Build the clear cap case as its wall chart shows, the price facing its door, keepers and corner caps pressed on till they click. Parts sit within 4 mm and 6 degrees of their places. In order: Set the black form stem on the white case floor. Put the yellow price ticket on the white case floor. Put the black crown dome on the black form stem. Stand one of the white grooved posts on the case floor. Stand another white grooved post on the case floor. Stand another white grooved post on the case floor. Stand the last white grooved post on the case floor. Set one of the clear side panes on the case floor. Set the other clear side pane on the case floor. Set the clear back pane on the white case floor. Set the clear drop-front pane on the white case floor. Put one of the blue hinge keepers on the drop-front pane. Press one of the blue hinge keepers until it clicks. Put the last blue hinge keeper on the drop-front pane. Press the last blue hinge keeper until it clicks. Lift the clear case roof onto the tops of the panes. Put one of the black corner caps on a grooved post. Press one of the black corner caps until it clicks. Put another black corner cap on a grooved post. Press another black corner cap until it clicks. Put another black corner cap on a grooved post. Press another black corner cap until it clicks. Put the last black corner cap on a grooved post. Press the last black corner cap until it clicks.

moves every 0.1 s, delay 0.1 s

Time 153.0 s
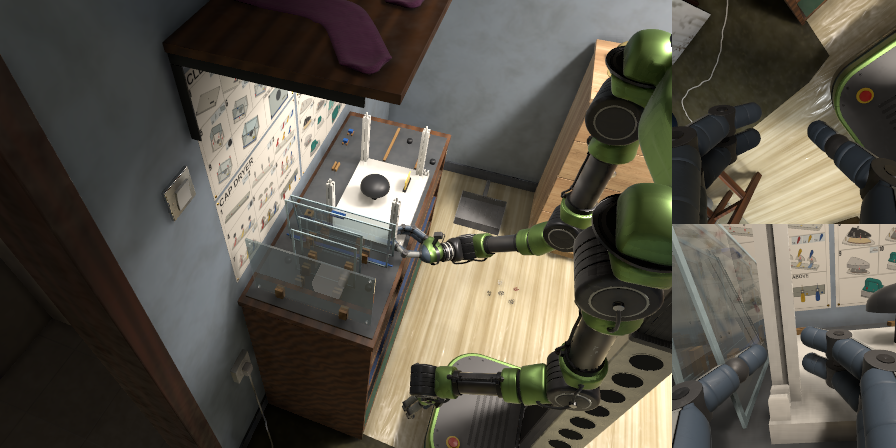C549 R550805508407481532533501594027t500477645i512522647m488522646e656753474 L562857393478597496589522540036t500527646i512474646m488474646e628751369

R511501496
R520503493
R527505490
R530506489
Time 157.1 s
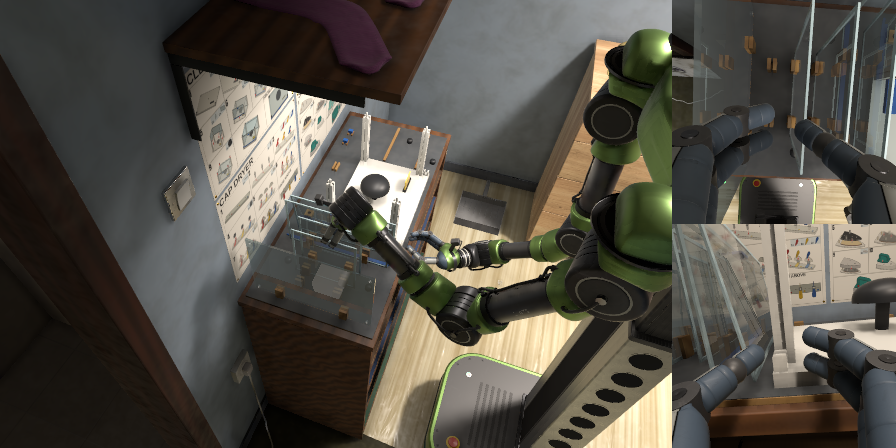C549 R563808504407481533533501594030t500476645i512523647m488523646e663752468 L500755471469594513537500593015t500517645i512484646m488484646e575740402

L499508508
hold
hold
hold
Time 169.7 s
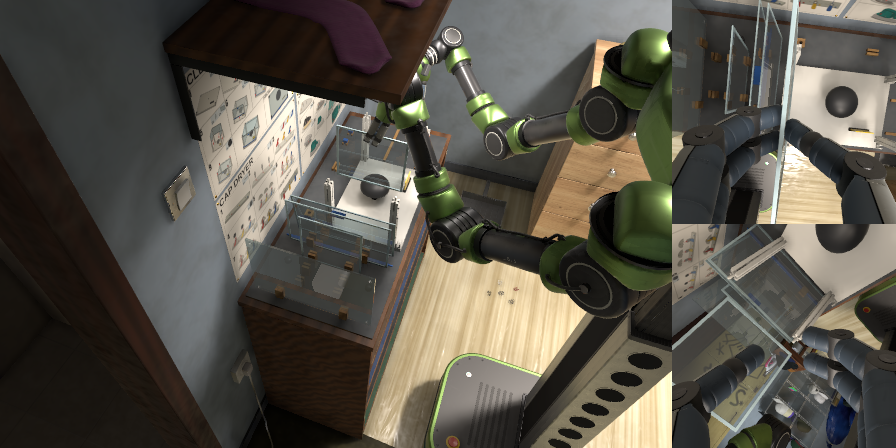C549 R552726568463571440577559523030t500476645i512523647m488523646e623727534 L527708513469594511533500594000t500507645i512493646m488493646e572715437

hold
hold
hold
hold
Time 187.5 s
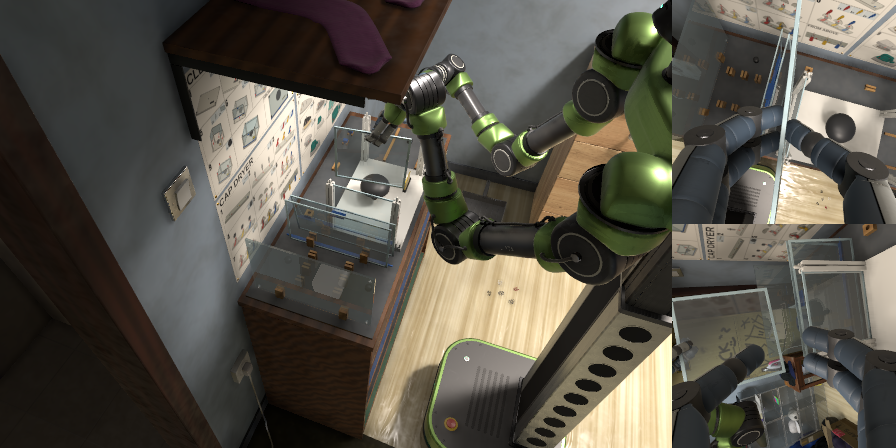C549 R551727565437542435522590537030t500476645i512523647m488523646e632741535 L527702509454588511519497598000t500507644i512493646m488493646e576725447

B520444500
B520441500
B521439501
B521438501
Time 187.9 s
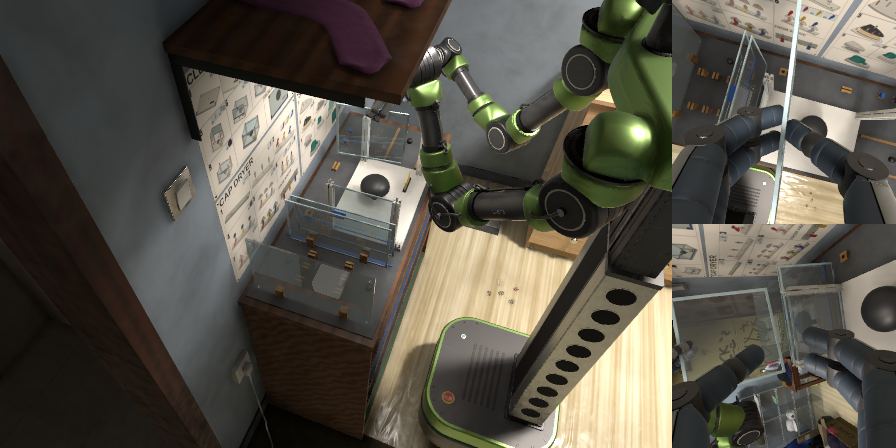C549 R552727593437542435522590537030t500476645i512523647m488523646e632741566 L527702537454588511519497598000t500507644i512493646m488493646e577725478

B521438500
B520439500
B520441500
B519444500
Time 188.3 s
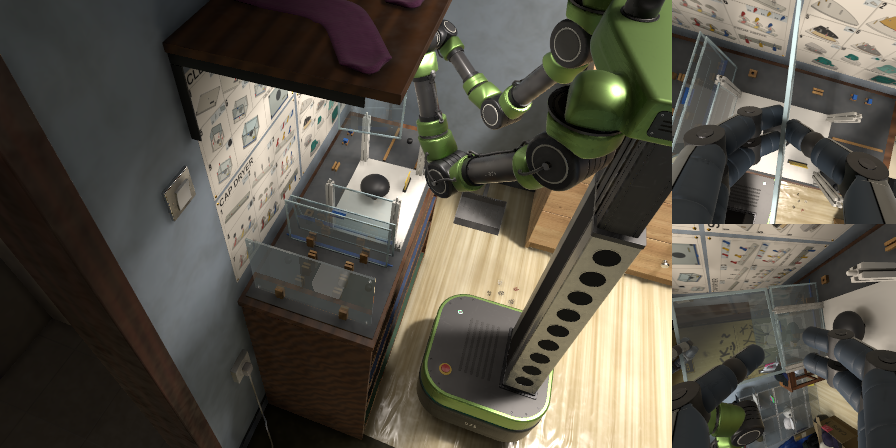C549 R553727617437542435522590537030t500476645i512523647m488523646e633741587 L528702561454588511519497598000t500507644i512493646m488493646e578725499

B518449500
B516453500
B514459501
B512465501
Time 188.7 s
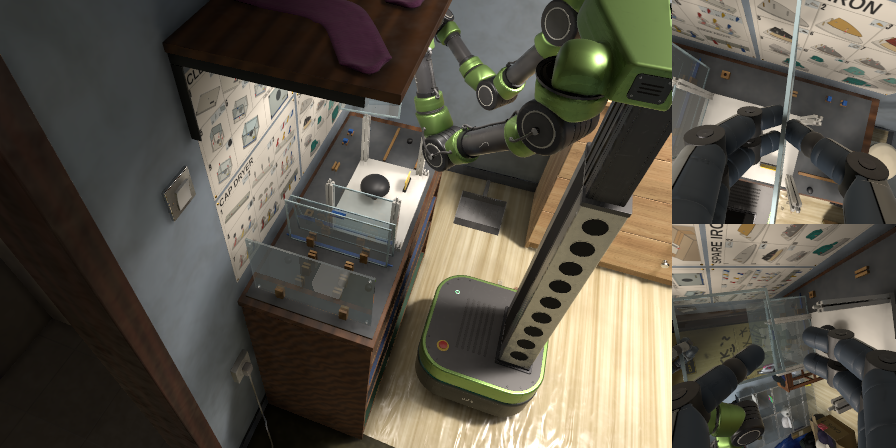C549 R554727641437542435522590537030t500476645i512523647m488523646e634741611 L529702585454588511519498598000t500507644i512493646m488493646e579725522

B510472500
B507478500
B504486500
hold
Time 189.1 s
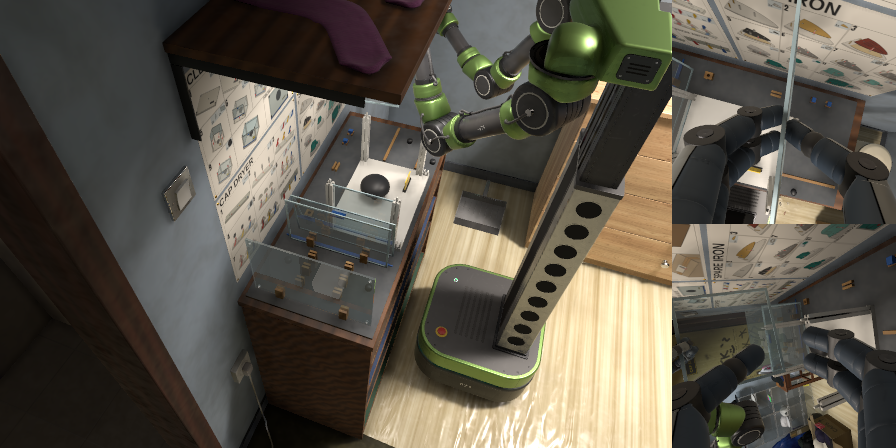C549 R554727655437542435522590537030t500476645i512523647m488523646e635741625 L529702599454588511519498598000t500507644i512493646m488493646e579725537

hold
hold
hold
hold
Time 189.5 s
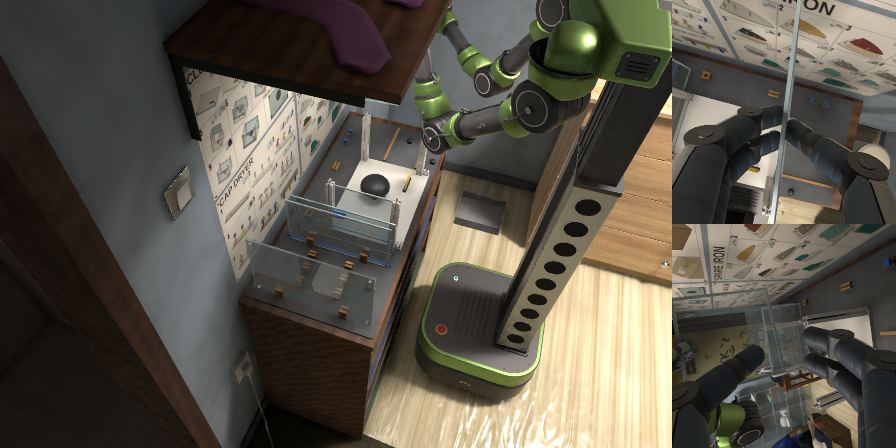C549 R554726655437542435522590538030t500476645i512523647m488523646e635741625 L530701599454588511519497598000t500507644i512493646m488493646e579725537

hold
L511504497500503501500
L523509491500506502500
R501498496 L541513487500510504500
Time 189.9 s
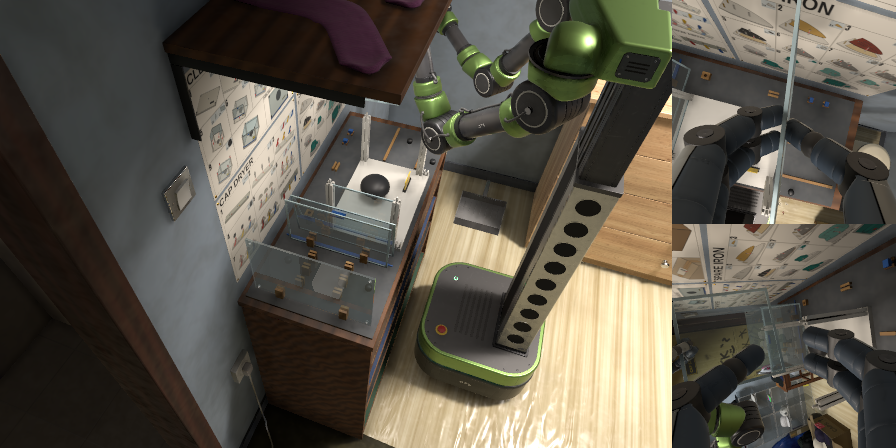C549 R554727656437542435522590537030t500476645i512523647m488523646e635741626 L530702600454588511519497598000t500507644i512493646m488493646e580726537

L555514488500511505500t500481490i500519490m500520490
L561512493500511505500
L558511498500509504500
L541514501500506503500
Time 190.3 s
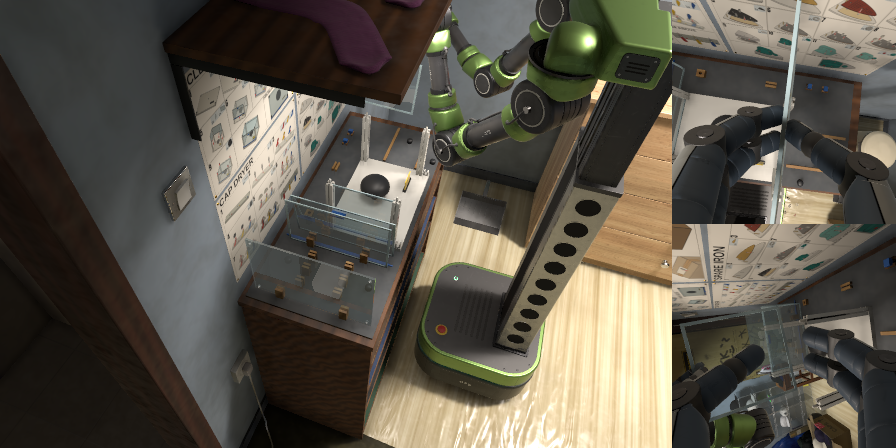C549 R555726655437542435522590538030t500476645i512523647m488523646e635741626 L548707597451585518532499595000t500508644i512494646m488494646e592735532

L524517500
L510514499
L503508498
L501502498
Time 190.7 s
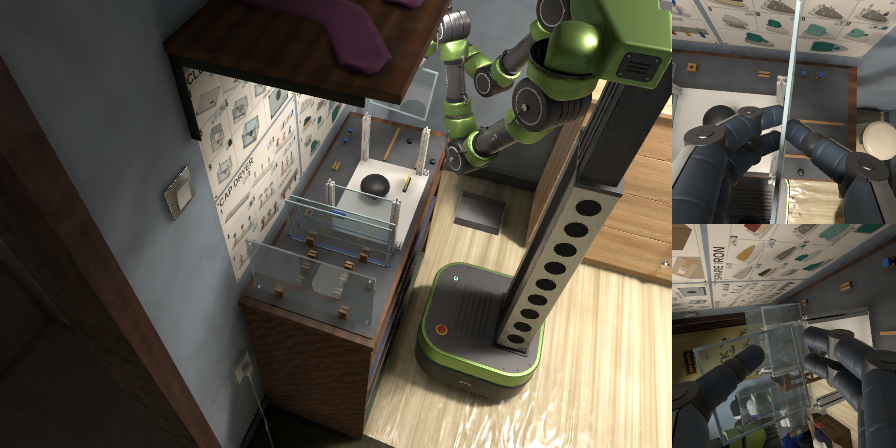C549 R555727656437542435522590537030t500476645i512523647m488523646e635741626 L557712598449584519536500593000t500508644i512494646m488494646e597738529

hold
hold
hold
L500499496
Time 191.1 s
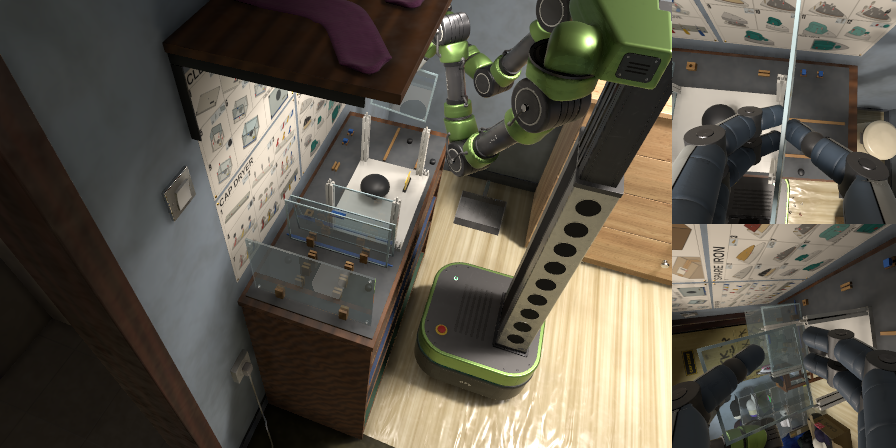C549 R554727655437542435522590537030t500476645i512523647m488523646e635741626 L557712597450584519536500593000t500508644i512494646m488494646e597739528

L499500494500499500500
L498500492
L498501492500498500500
L498501492
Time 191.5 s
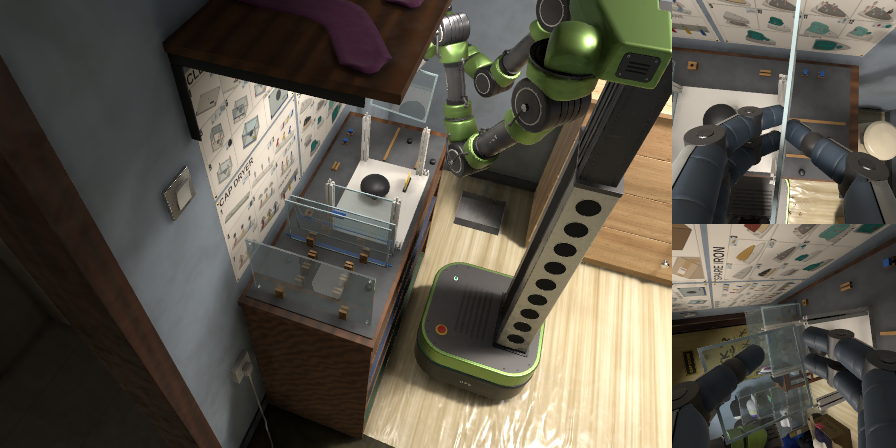C549 R554727655437542435522590537030t500476645i512523647m488523646e635741626 L556713596450584519535500594000t500508644i512494646m488494646e597739527

L499501492500498500500
L500502493
L500503494
L501504496
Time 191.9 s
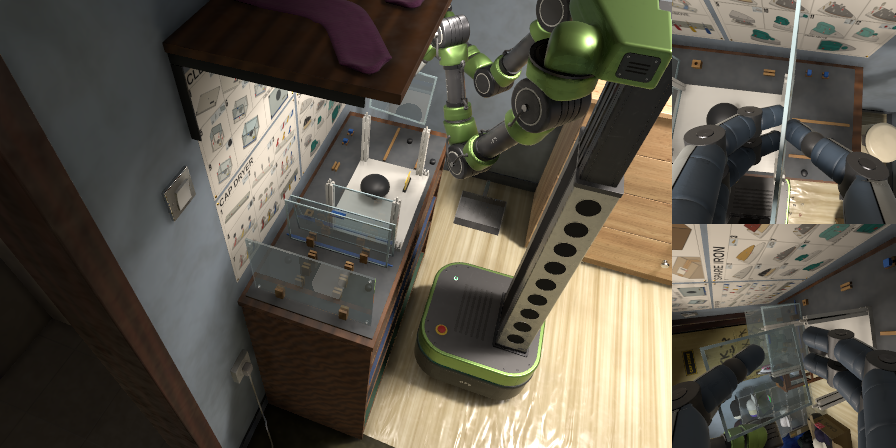C549 R554727655437542435522590537030t500476645i512523647m488523646e635741626 L555713594449584518533500594000t500508644i512494646m488494646e597740526

L501505497
L502506498
L502506498
L502506498
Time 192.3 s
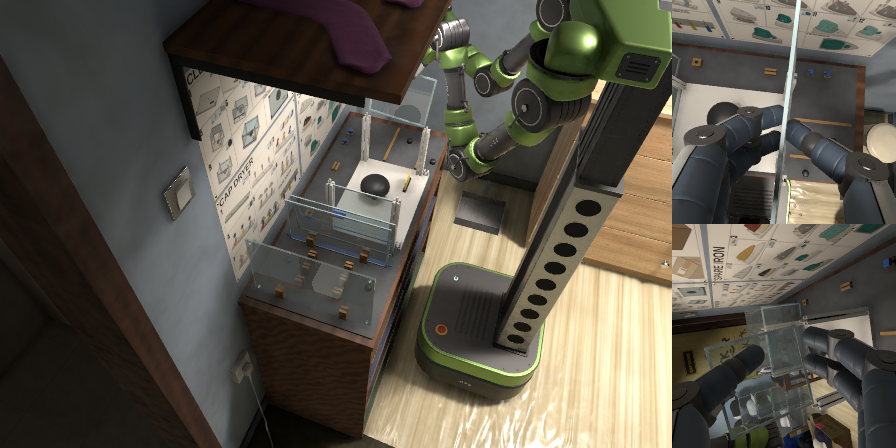C549 R554727655437542435522590537030t500476645i512523647m488523646e635741626 L555715594449584518533500594000t500508644i512494646m488494646e598741525

L501506498
L501506498
L502505498
L501504498
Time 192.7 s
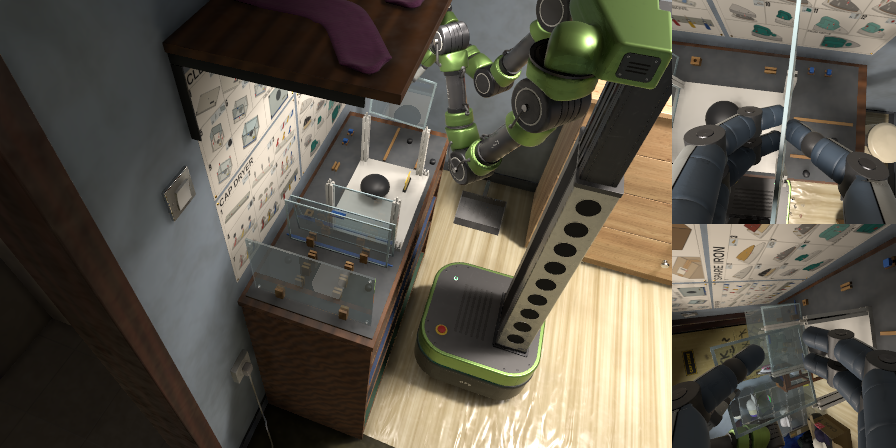C549 R554727655437542435522590537030t500476645i512523647m488523646e635741626 L556718593449584518533500594000t500508644i512494646m488494646e599742523

L500504499499500499500
L497503500499500497500
L496503500499500496500
L495502500499500496500
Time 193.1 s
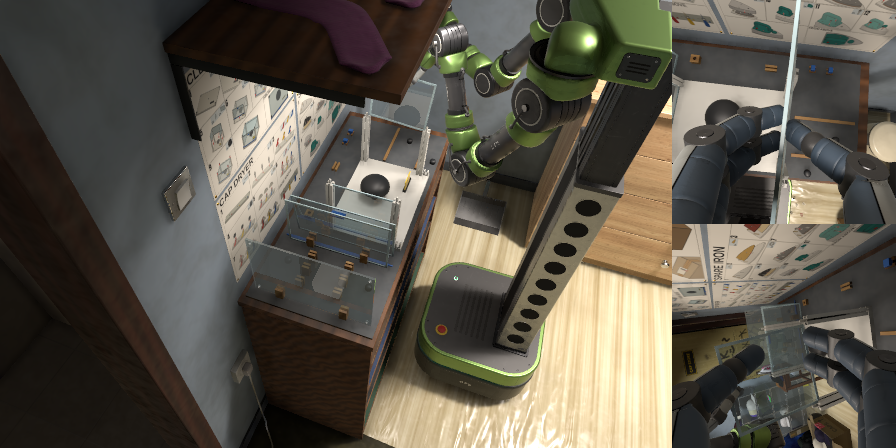C549 R554727655437542435522590537030t500476645i512523647m488523646e635741626 L556719594450585517533500594000t500508644i512494646m488494646e599742522

L494503500499500497500
L495502501499500497500
L495502501499500497500
L496503500
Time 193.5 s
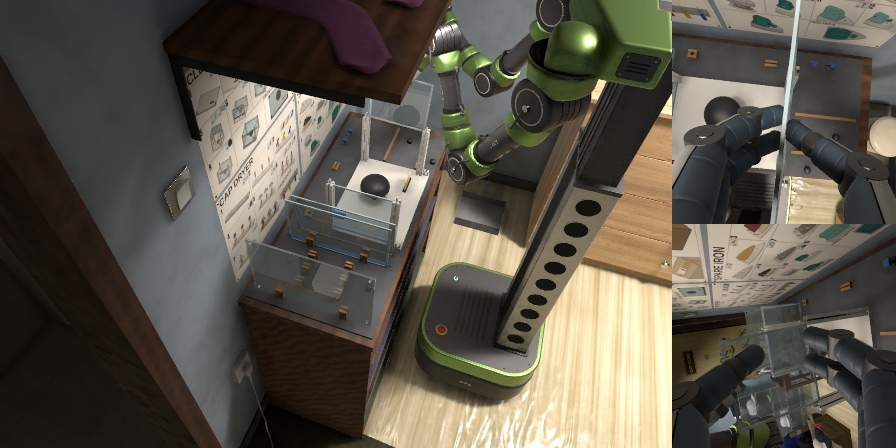C549 R554727655437542435522590537030t500476645i512523647m488523646e635741626 L553721594454587516533500594000t500508644i512494646m488494646e597741523

L498504500
L499504499
L500501499500500500500
L501500498
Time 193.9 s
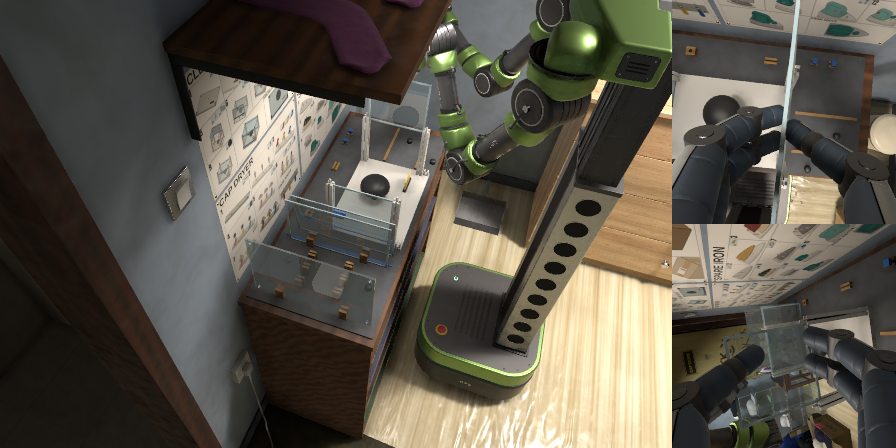C549 R554727655437542435522590537030t500476645i512523647m488523646e635741626 L552722595456588515533500594000t500508644i512494646m488494646e596741523

hold
L501499498
hold
L501502501499500500500
L503509505496500501500
L504516508494500501500
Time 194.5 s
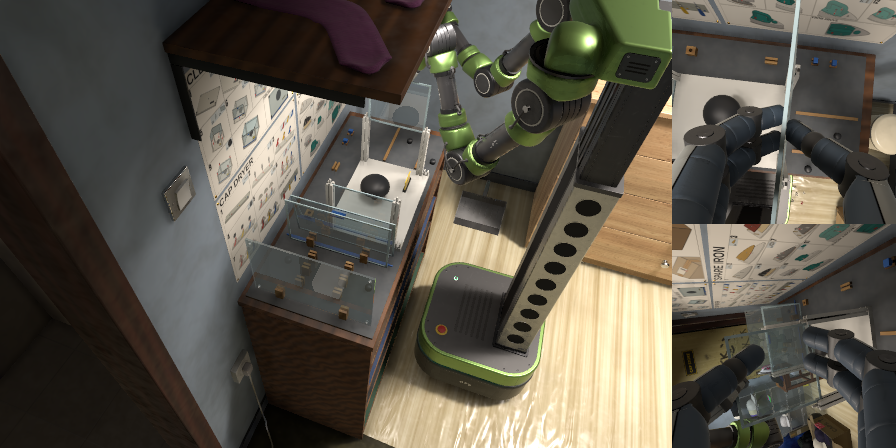C549 R554727655437542435522590537030t500476645i512523647m488523646e635741626 L552724595456589514533502594000t500508644i512494646m488494646e597741523

L504522509493501502500
L503528507
L502537503497501501500
L501544500
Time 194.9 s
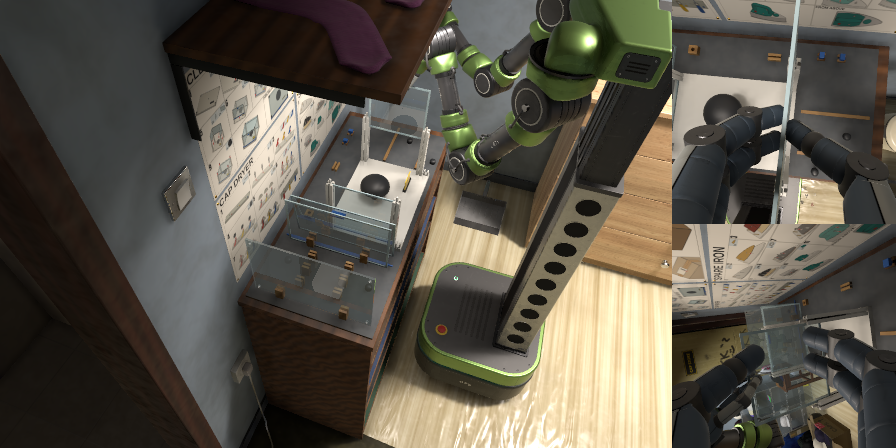C549 R554727656437542435522590537030t500476645i512523647m488523646e635741626 L553731598454589508534508594000t500508644i512494646m488494646e598742523

L501548498
L501550498
L501550498
L501550498
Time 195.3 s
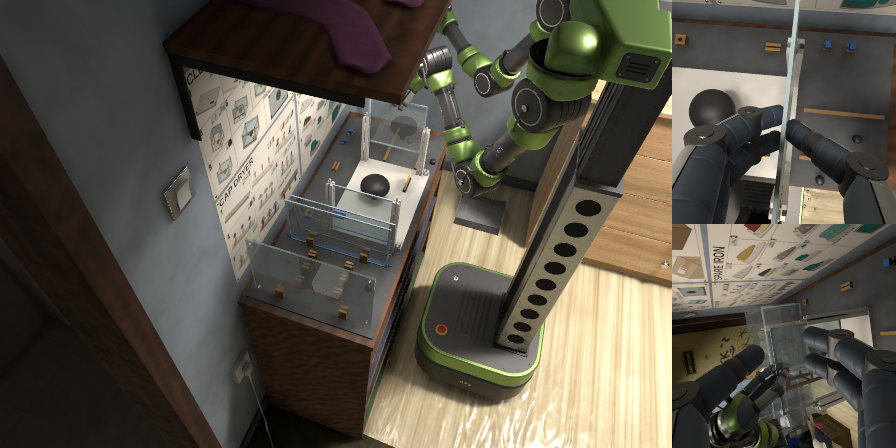C549 R554727655437542435522590538030t500476645i512523647m488523646e635741626 L553747598454589508534509594000t500508644i512494646m488494646e603746515

L501549498
L501542498t500481491i500519489m500520489
L501532498
L501522498
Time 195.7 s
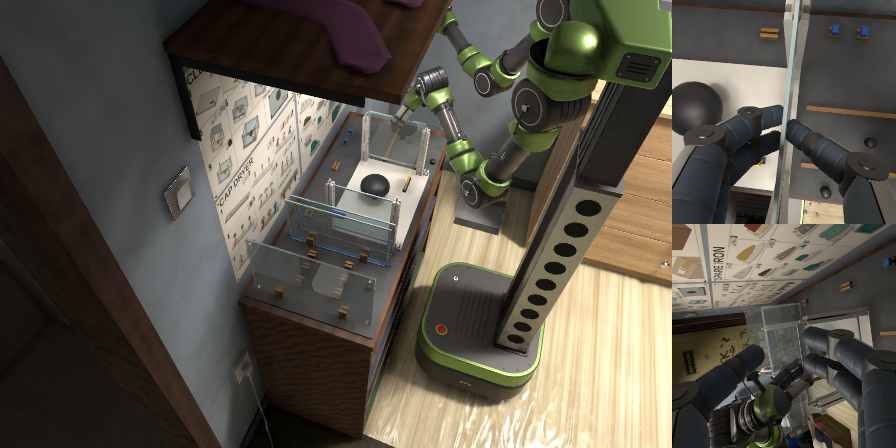C549 R554727655437542435522590537030t500476645i512523647m488523646e635741626 L553763598454589508534509594000t500508644i512494646m488494646e606749507

L501514499
L501509498
hold
hold
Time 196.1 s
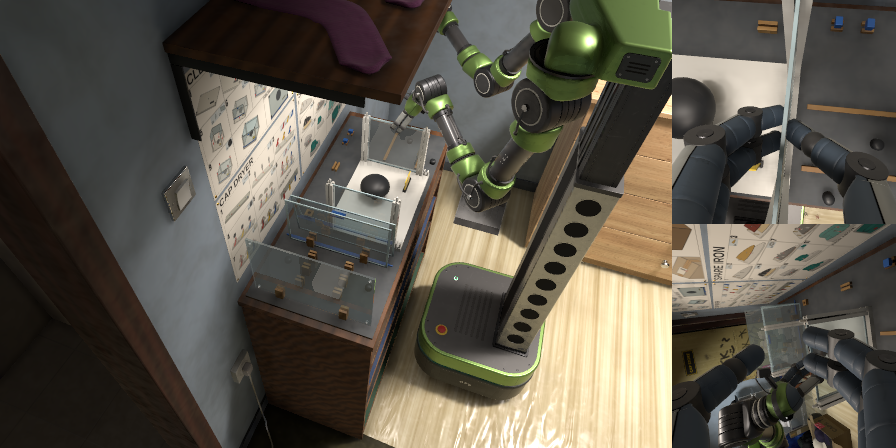C549 R554727655437542435522590537030t500476645i512523647m488523646e635741626 L553769598454589508534509594000t500508645i512494645m488494646e607750504

hold
Lt500490495i500510495m500510495
L501500499t500499500i500501500m500501500
Lt500502500i500499500m500499500
Lt500503500i500497500m500497500
Lt500504500i500497500m500497500
Lt500506500i500494500m500493500
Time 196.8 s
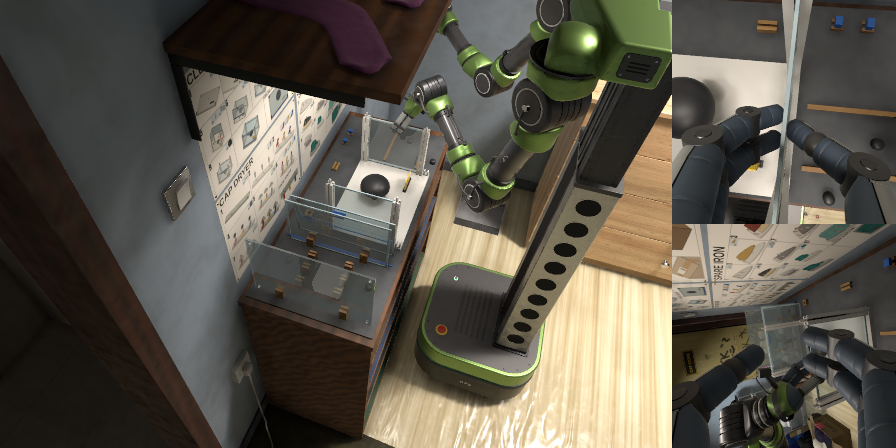C549 R554727655437542435522590537030t500476645i512523647m488523646e635741626 L553769598454589508534509594001t500510645i512492646m488492646e607750504

hold
Li500495500m500495500
hold
hold
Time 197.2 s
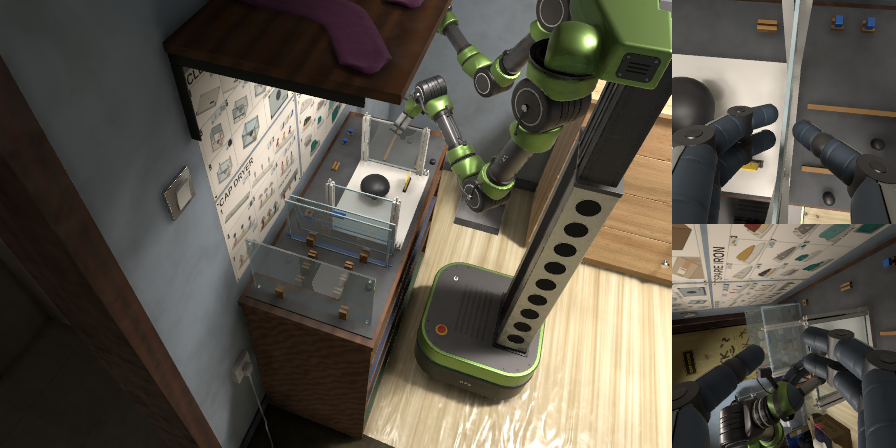C549 R554727655437542435522590537030t500476645i512523647m488523646e635741626 L553769598454589508534509594012t500516645i512486646m488486646e608750504

L503494498m500499500
L507485497
L512477497
L515471496
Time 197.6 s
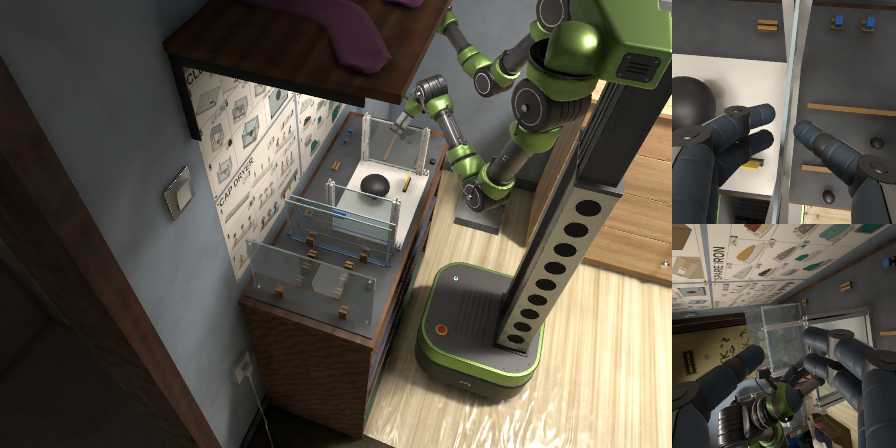C549 R554727655437542435522590537030t500476645i512523647m488523646e635741626 L554767598454589508534509594014t500516645i512485646m488485646e608750505

L514475496
hold
L504493498
hold
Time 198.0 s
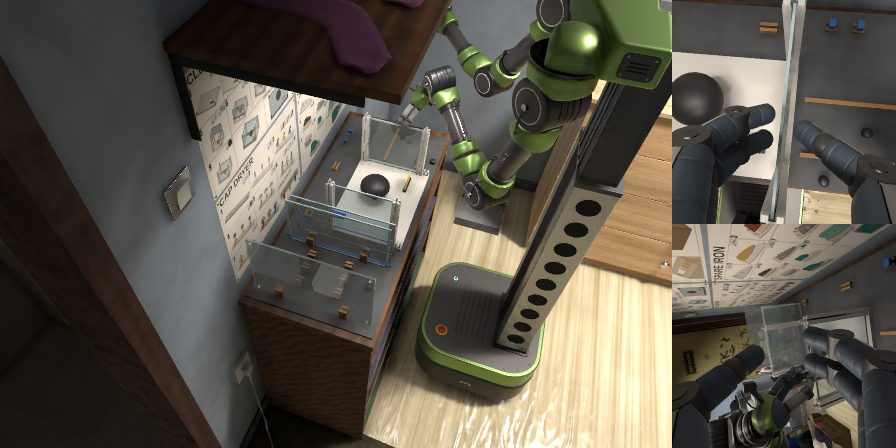C549 R555727655437542435522590537030t500476645i512523647m488523646e635741626 L558759597454589508534509594014t500516645i512485646m488485646e608749506

hold
hold
R496501487502499498500t500503500i500495500m500496500 L493493490499500501500
R491503473504497496500t500504500m500495500 L485486480497499503500
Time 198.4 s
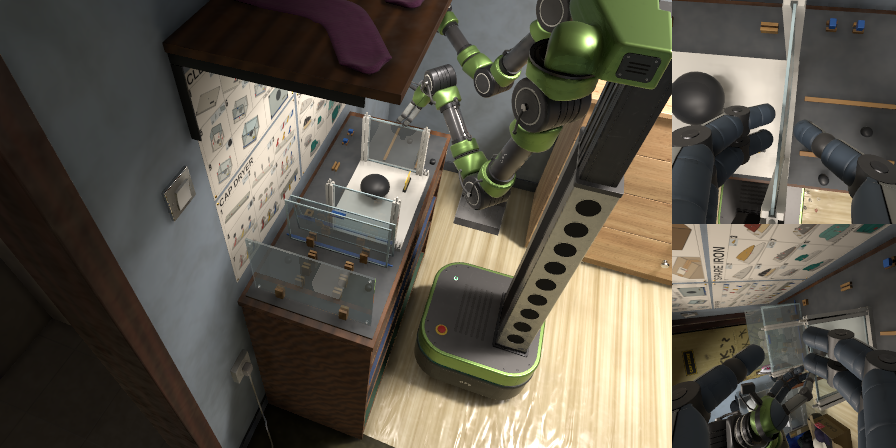C549 R554727655437542435522590538030t500476645i512523647m488523646e635741626 L558759597454589508534509594014t500516645i512485646m488485646e608749506

R484507455508495493500i500494500 L474478464495499505500
R479509441510494491500t500504501m500496500 L466473452494499507500
R476511431512493490500t500499500i500499500m500499500 L461472442492499508500
R475512426512493490500t500506498i500495498m500495498 L459475437491499509500
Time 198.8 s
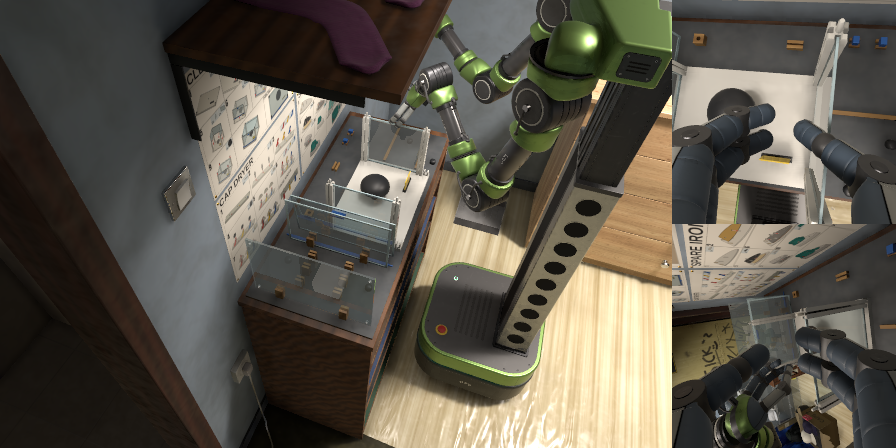C549 R549730641445553436527584547020t500480645i512517647m488518646e633743620 L549752585449586503532516593014t500516645i512485646m488485646e606749505

R475512424513493489500t500502500i500499500m500499500 L458479434489499509500
R475513424513493489500t500506499i500495499m500496499 L457484433489499509500
R476512424513493489500t500509497i500493498m500493498 L457487432488500509500
R476512424513494490500t500499500i500501500m500501500 L456490431488500509500
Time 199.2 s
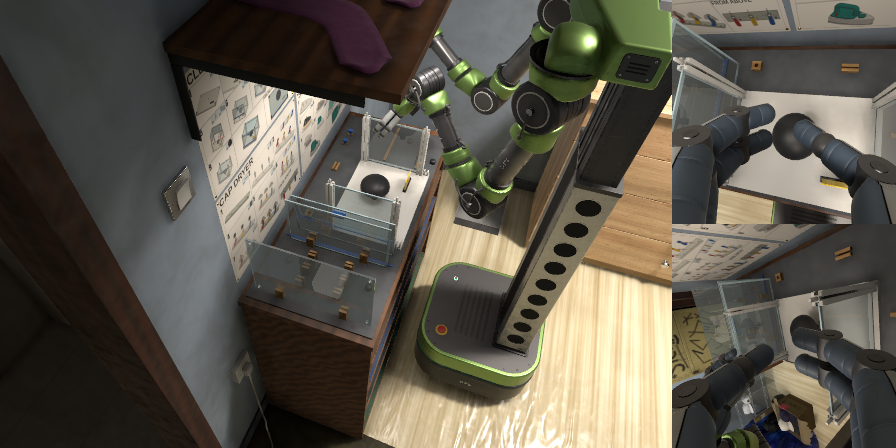C549 R541734616458569441532572561013t500484645i512514646m488515646e630746610 L535745563441580493529529591014t500516645i512485646m488485646e605750500

R477512423513494490500t500497501m500502501 L456491431487500509500
R477512422513494490500 L457491431487499509500
R477512422513495491500i500503501m500502501 L457489431487499509500
R477512422513495491500t500499501 L458488431487499508500
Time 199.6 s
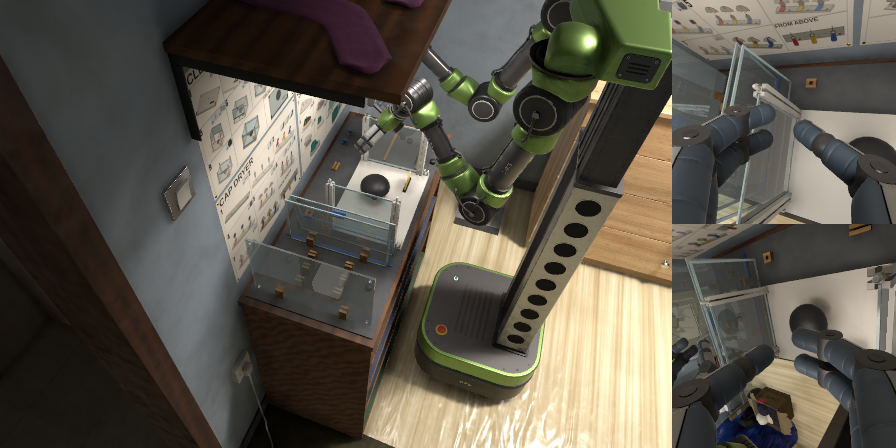C549 R533739590471582450535557574014t500483645i512515646m488515646e625746602 L520742540433572483526545586014t500516645i512485646m488485646e603751495

R478513423513496492500 L458486431487499508500
R479513423513496492500 L459486431487499508500
R480513422513496492500 L458486431487499508500
R481512421514496492500 L458486431487499507500
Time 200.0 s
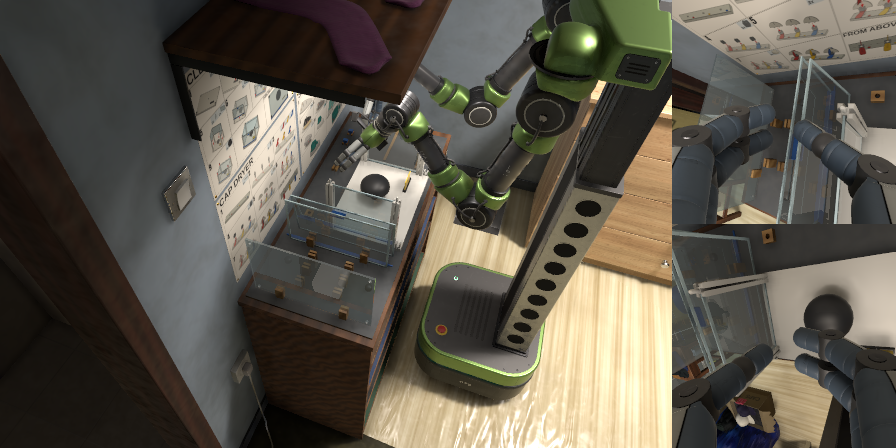C549 R526744564482591463536541583016t500483646i512516647m488515646e618744592 L506737517427563472521559578014t500516645i512485646m488485646e600751492

R482511421514497493500 L458486431487499507500
R483512421514497493500 L459487431487499507500
R483513422514498493500 L460487431487499507500
R484514423514498494500 L460486431486499506500
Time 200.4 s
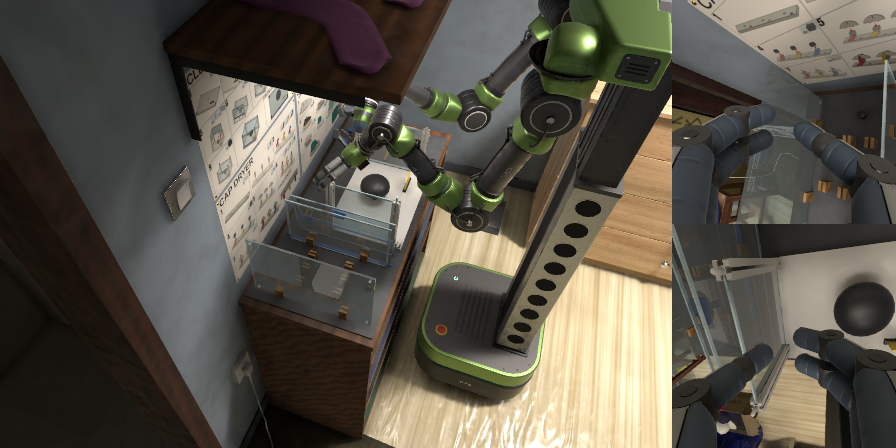C549 R519750535494598480536521591016t500483646i512516647m488515646e605737577 L490732490423551462515572568014t500516645i512485646m488485646e593749488

R485516425514499495500 L460485431486500506500
R487517430513499496500 L461484431487500505500
R491516443511499497500 L461483431487500505500
R495512459508500498500 L461483432487500505500
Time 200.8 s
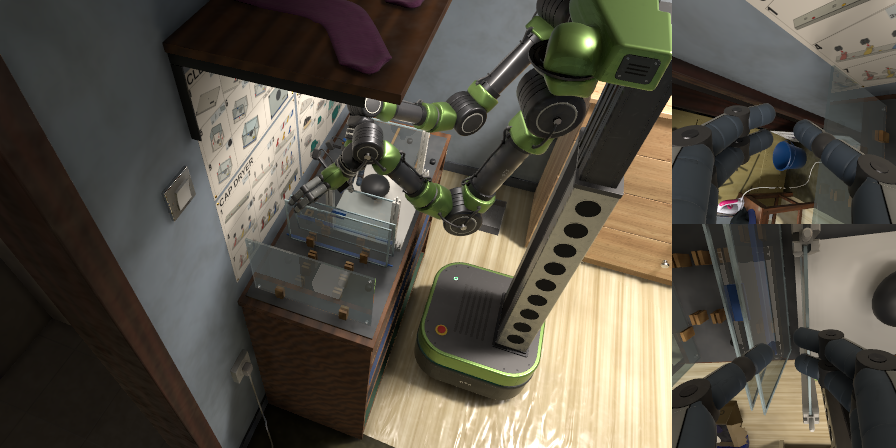C549 R515755513500600494535506593016t500483646i512516647m488515646e598729565 L478728469420542456511581557014t500516645i512485646m488485646e587747484

R499507477 L462484434487501505500
R500503490 L465485438488501504500
R501501498500500501500 L472487448490501503500
L480490461492501502500
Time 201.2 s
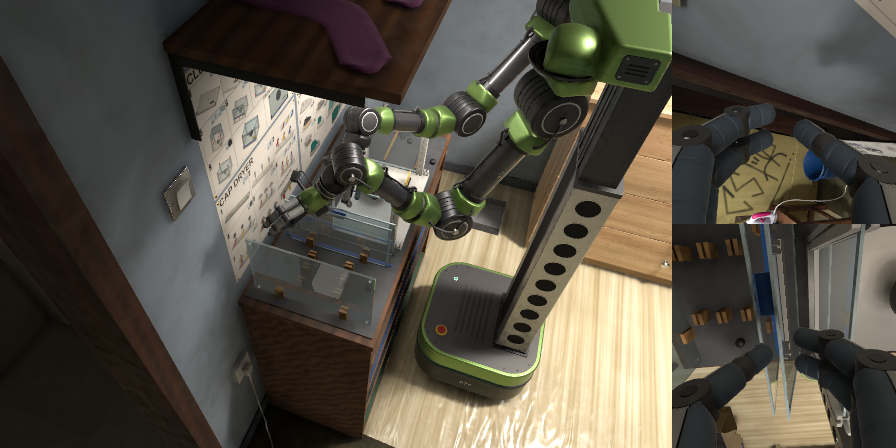C549 R514758505501600500535500594016t500483646i512516647m488515646e595724558 L465723447418532452508589545014t500516645i512485646m488485646e578744478

R502499501 L488494477
hold
hold
hold
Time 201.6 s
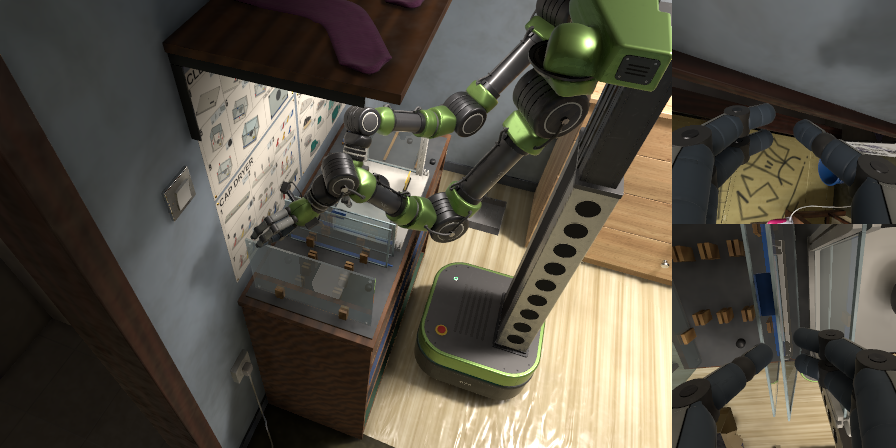C549 R514758505500600500535500594016t500483646i512516647m488515646e596724558 L461721439418528451507591540014t500516645i512485646m488485646e573741474

L502498501
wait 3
R501499502 L502499503
hold
L502498503
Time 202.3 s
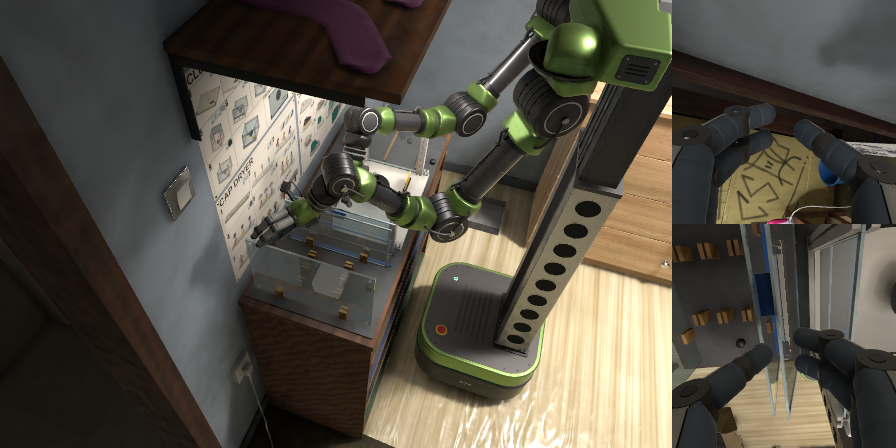C549 R514758505500600499535500594016t500483646i512516647m488515646e596724558 L461721439418528451507591540014t500516645i512485646m488485646e573741474

hold
hold
hold
R501510501500501500500
R501520501
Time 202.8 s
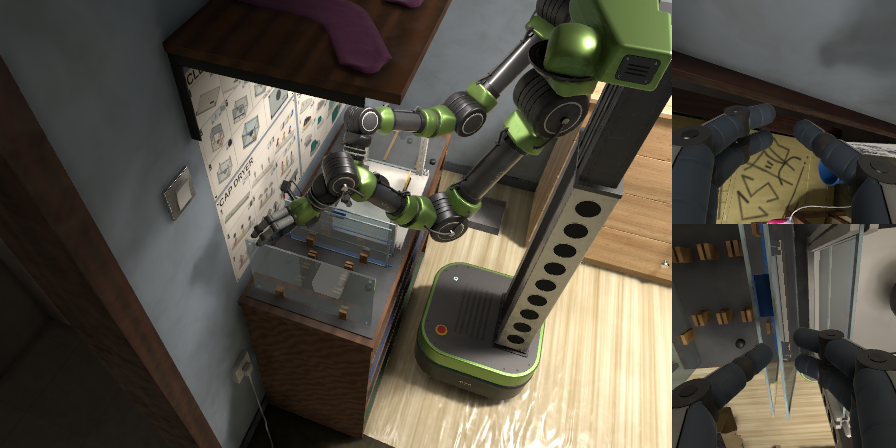C549 R514758505500600499535500594016t500483646i512516647m488515646e596724558 L461721439418528451507591540014t500516645i512485646m488485646e573741474

R501527502500502500500
R502526501
R502524501
R502521500
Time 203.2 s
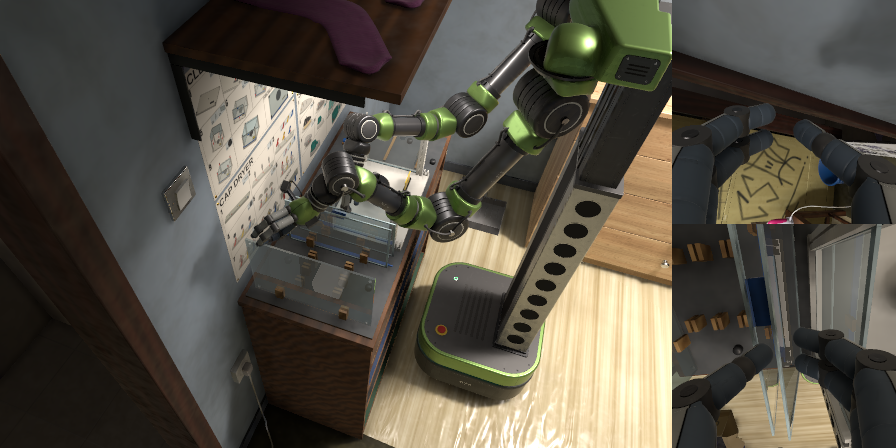C549 R513765506501600500537500593016t500483646i512516647m488515646e597726558 L461721439418528451507591540014t500516645i512485646m488485646e573741474

R501514500
hold
hold
Rt500497501
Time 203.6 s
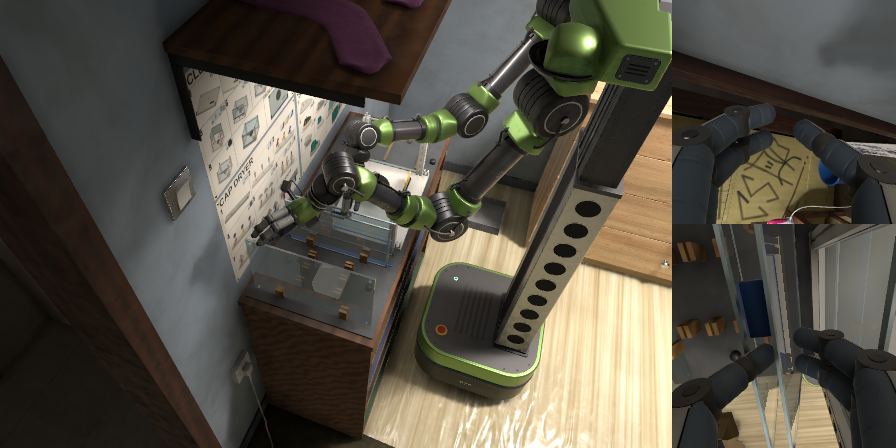C549 R513770506500600499537501593013t500485645i512516647m488515646e598726559 L461721439418528451507591540014t500516645i512485646m488485646e573741474

hold
R502501500500500500500t500503501i500495500m500496500
hold
Rt500503501i500495500m500496500
Rt500505500i500495500m500496500
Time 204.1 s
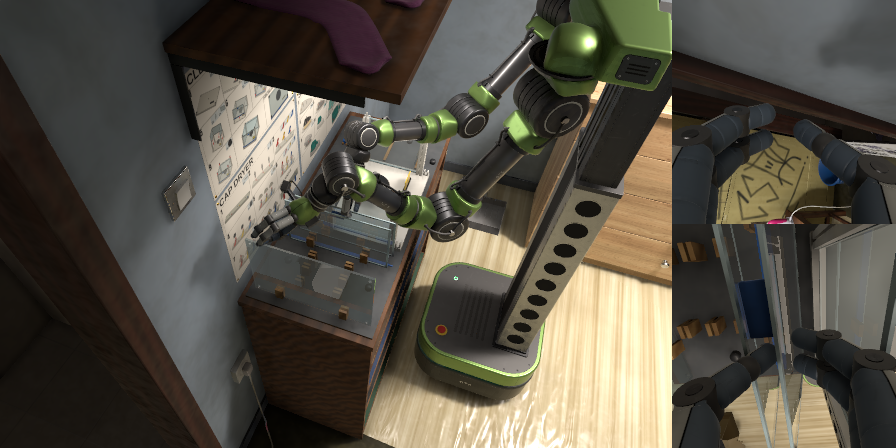C549 R513771505500600499537501593008t500488645i512513647m488513646e598727559 L461721439418528451507591540014t500516645i512485646m488485646e573741474

Rt500505500i500495500m500496500
Rt500505500i500495500m500496500
Rt500501500i500499500m500495500
Rt500505498i500496498m500497499
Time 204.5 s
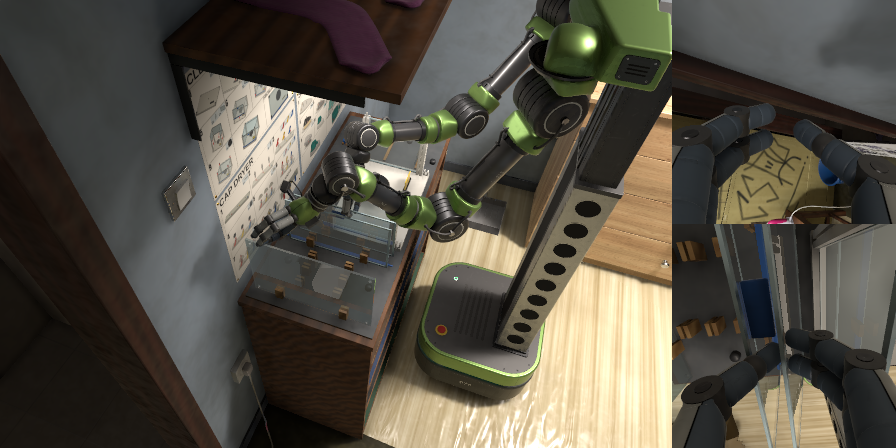C549 R514771505500600499537501593001t500491646i512509647m488510647e598727559 L461721439418528451507591540014t500516645i512485646m488485646e573741474

R501499501t500515492i500489494m500490495
Rt500523486i500482491m500484491
Rt500524485i500481491m500482491
Ri500481491
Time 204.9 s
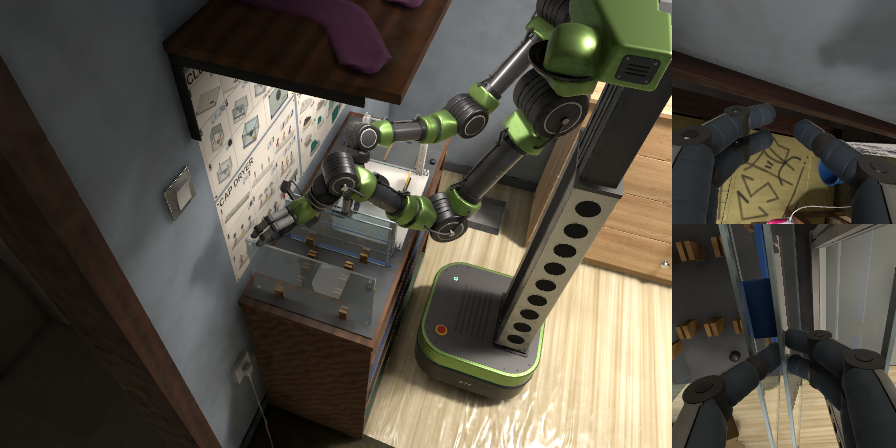C549 R514771505500600499537500593000t500493645i512508646m488508646e598727559 L461721439418528451507591540014t500516645i512485646m488485646e573741474

hold
hold
hold
hold
hold
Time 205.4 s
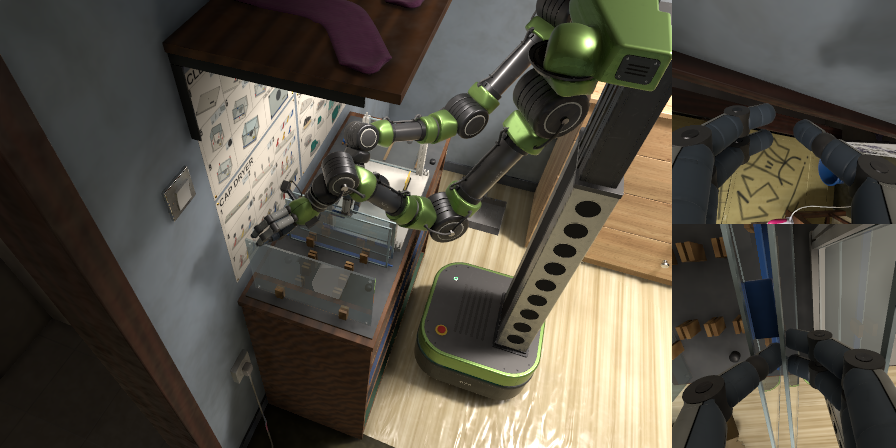C549 R513771506500600499537500593000t500494645i512508646m488508646e598727559 L461721439418528451507591540014t500516645i512485646m488485646e573741474

hold
R504497505
R505495509
R507491513
R507486514
